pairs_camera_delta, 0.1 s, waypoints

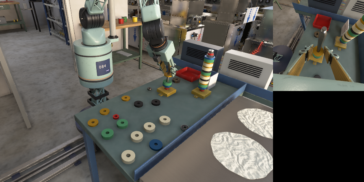R 196 -122 1084, 35 47 81, 77 34 -53, 51. Camera 609, 2 -85 -52

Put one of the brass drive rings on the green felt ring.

position x=+0 y=+34 z=+21 rotation rx=-0.6 ry=+0.0 rz=+0.3 grip=-8
